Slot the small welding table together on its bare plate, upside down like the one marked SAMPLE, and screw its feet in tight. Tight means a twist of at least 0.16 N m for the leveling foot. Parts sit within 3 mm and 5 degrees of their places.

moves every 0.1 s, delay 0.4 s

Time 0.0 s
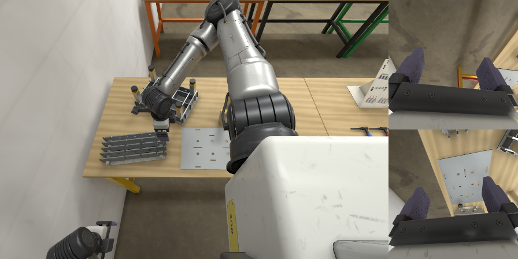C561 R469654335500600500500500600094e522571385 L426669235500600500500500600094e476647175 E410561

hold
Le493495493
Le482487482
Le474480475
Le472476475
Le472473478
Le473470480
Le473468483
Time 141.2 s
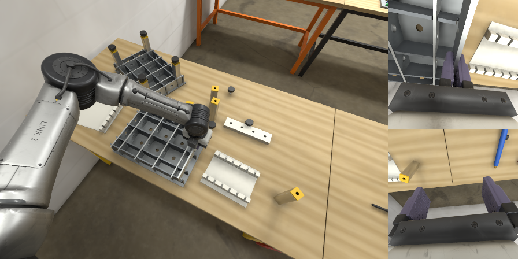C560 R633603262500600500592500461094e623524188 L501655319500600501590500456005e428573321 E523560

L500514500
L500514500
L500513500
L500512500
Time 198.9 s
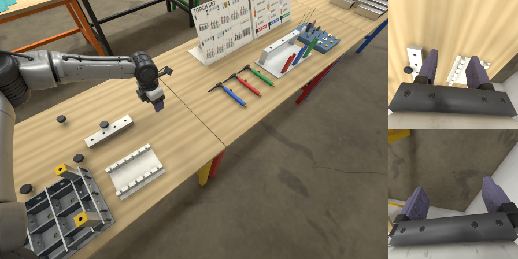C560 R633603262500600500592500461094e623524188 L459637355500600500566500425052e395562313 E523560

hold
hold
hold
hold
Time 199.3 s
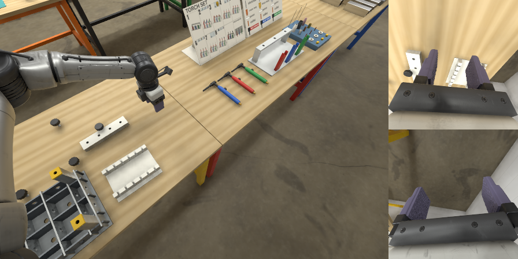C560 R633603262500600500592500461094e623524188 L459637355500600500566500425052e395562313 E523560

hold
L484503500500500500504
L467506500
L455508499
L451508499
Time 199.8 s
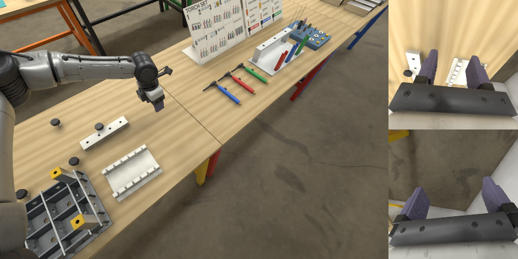C560 R633603262500600500592500461094e623524188 L459637355500600500566500425052e395562313 E523560

L450509499e467503479
L449509500e471503480
L449509500e472505479
L449509500e474507479
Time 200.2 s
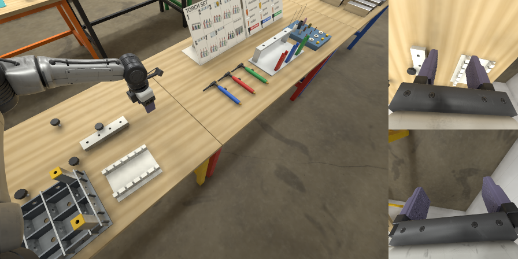C560 R633603262500600500592500461094e623524188 L450638355500600500566500425052e386564309 E523560

L449509499e476507479
L449509499e478506479
L449509500e481505480
L450508500500501500500e483504482
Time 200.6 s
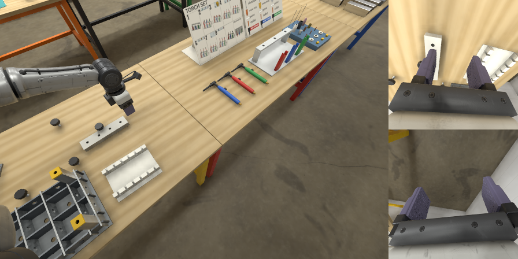C560 R633604262500600500592500461094e623524188 L425643355500600500566500425056e373566300 E523560

L450509500
L449509499
L449509499
L449509500
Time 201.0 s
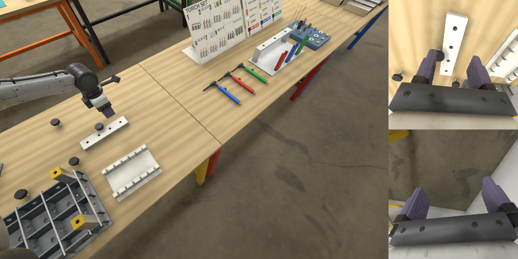C560 R633603262500600500592500461094e623524188 L403647355500600500566500425056e364568291 E523560

L450509500
L450508500
L449508500
L449509499
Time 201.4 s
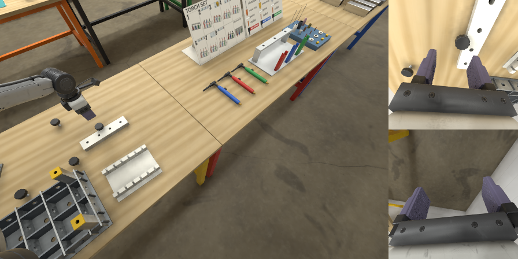C560 R633604262500600500592500461094e623524188 L381651355500600500566499425056e358571284 E523560

L449509499
L451508500
L459507500
L470505500
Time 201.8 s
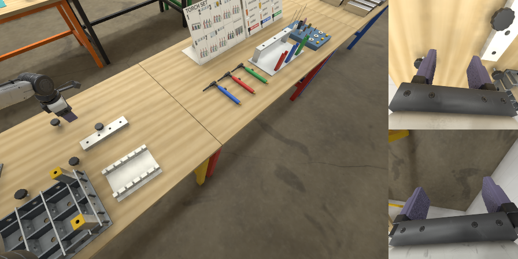C560 R633604262500600500592500461094e623524188 L359654355500600500566499424056e356573281 E523560

L485503500
hold
L500500501
hold
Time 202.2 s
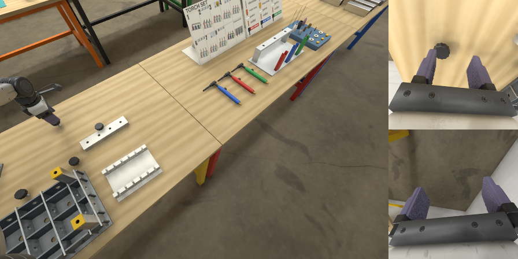C560 R633604262500600500592500461094e623524188 L339658354500600500566500425056e358576283 E523560

L500500500
hold
hold
L497514502
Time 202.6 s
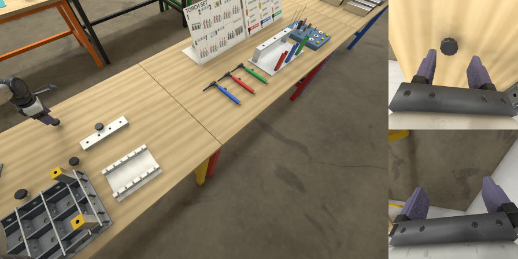C560 R633603262500600500592500461094e623524188 L335659354500600500566500425056e359577285 E523560

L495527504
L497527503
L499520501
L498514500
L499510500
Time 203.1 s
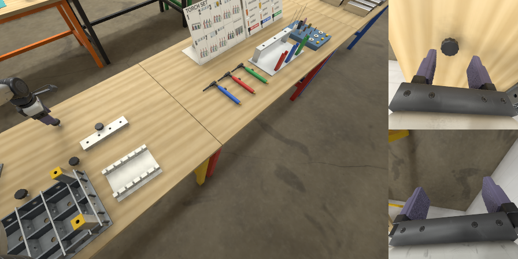C560 R633604262500600500592500461094e623524188 L335659354500600500566500425056e360578286 E523560

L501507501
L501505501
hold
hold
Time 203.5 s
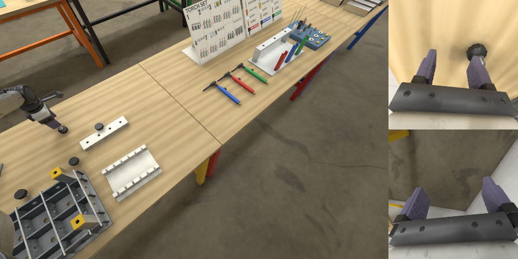C560 R633604262500600500592500461094e623524188 L333670355500600500566500425056e365585291 E523560

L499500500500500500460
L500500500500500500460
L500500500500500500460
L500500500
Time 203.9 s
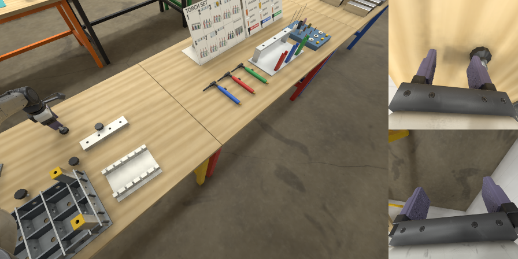C560 R633603262500600500592500461094e623524188 L333672356500600500566500425056e367588292 E523560

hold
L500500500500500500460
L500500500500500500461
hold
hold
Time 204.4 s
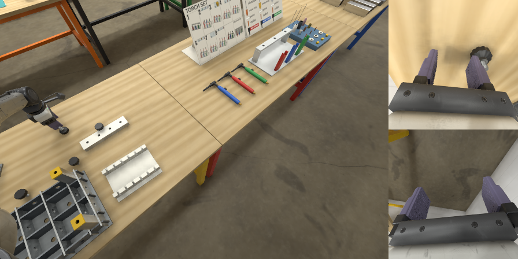C560 R633604262500600500592500461094e623524188 L333672356500600500566500425048e367588292 E523560

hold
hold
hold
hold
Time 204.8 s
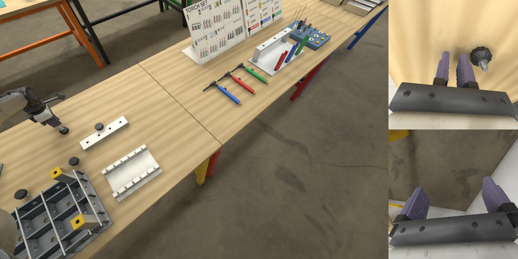C560 R633604262500600500592500461094e623524188 L333672356500600500566500425015e367588292 E523560

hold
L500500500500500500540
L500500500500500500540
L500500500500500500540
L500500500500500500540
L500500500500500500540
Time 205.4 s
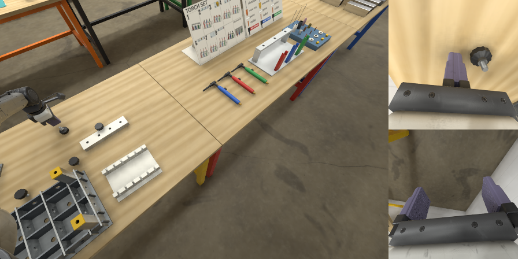C560 R633604262500600500592500461094e623524188 L333673355500600500566500425000e367588292 E523560

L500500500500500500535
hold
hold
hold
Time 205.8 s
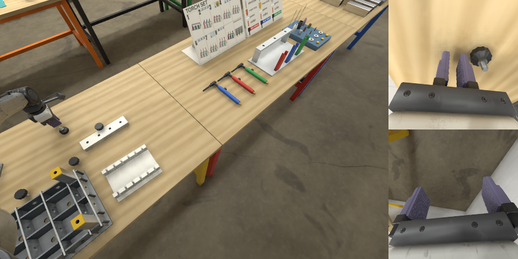C560 R633603262500600500592500461094e623524188 L333673356500600500566500425021e367588292 E523560

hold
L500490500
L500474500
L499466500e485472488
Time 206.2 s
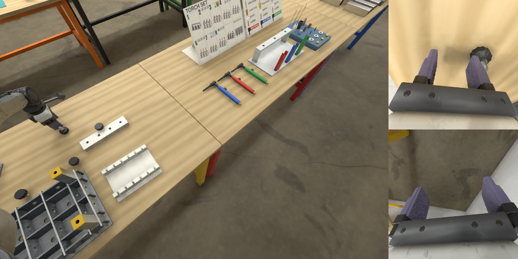C560 R633603262500600500592500461094e623524188 L333673355500600500566500425056e367588292 E523560

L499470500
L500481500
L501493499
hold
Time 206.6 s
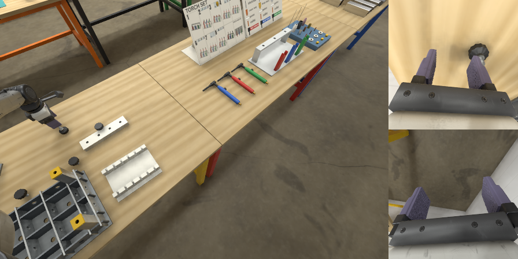C560 R633603262500600500592500461094e623524188 L333668356500600500566500425056e364583290 E523560

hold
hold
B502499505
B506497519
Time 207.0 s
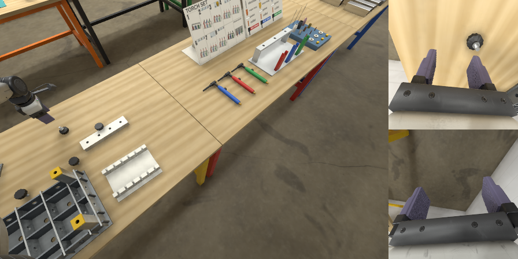C560 R633603262500600500592500461094e623524188 L333659356500600500566500425056e360577287 E523560

B510495534
B512494540
B509495533
B504497516
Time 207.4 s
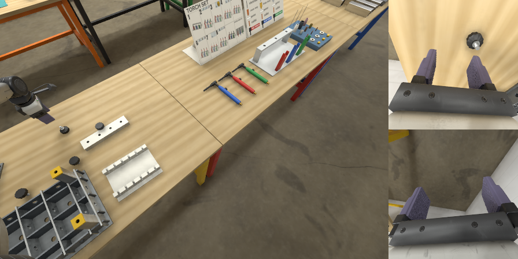C560 R633603262500600500592500461094e622524187 L333659355500600500566500425056e361577287 E523560

hold
hold
hold
hold
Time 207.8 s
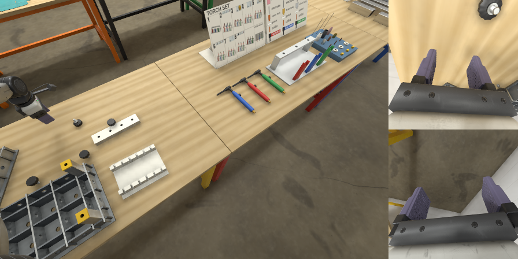C560 R633603262500600500592500461094e622524187 L333659356500600500566500425056e360577287 E523560

hold
L513500501500502500480
L527499503500504500500
L537499504500506500500
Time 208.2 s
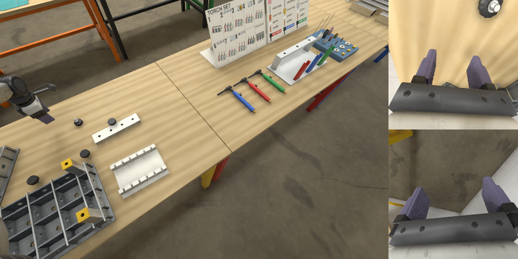C560 R633603262500600500592500461094e623524188 L333659355500600500566500425056e360577287 E523560

L539499504500506500500
L534499503500505500500
L525499503500504500500
L514500502
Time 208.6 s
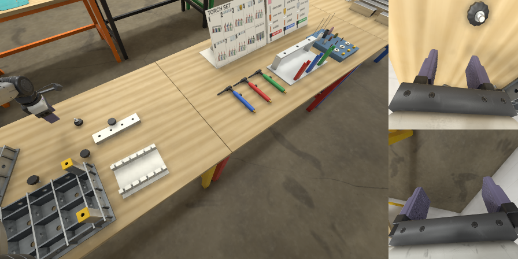C560 R633603262500600500592500461094e623524188 L341658356500600500563500422047e359576286 E523560

hold
hold
hold
hold
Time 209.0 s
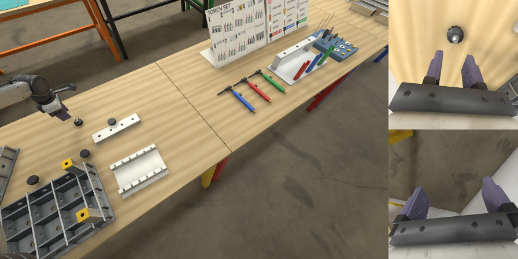C560 R633603262500600500592500461094e623524188 L354658358500600500557500418036e359574285 E523560

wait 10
L500479500
L500459500
L499450500
L500452500
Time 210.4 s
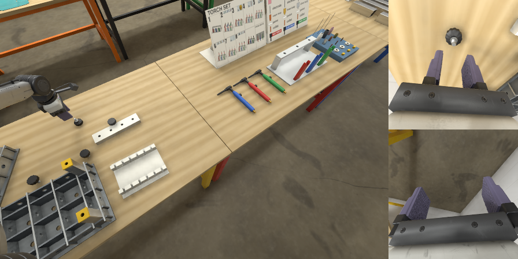C560 R633603262500600500592500461094e623524188 L354658358500600500557500418036e359574285 E523560

L501458499
L500466499
L500480500
hold
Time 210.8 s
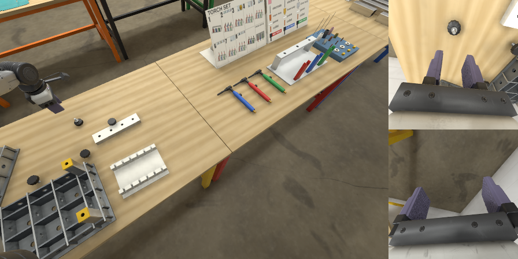C560 R633603262500600500592500461094e623524188 L354642358500600500557500418036e355571280 E523560

hold
hold
B500501501
B497503510
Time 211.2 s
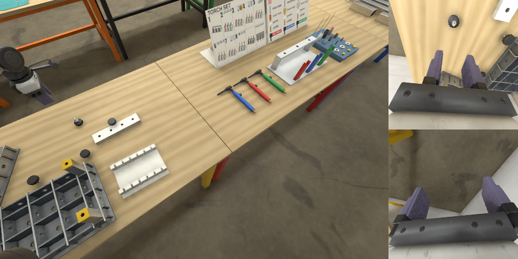C560 R633603262500600500592500461094e623524188 L354630357500600500557500418036e353570277 E523560

B490506527
B484510545
B480513556
B480515559
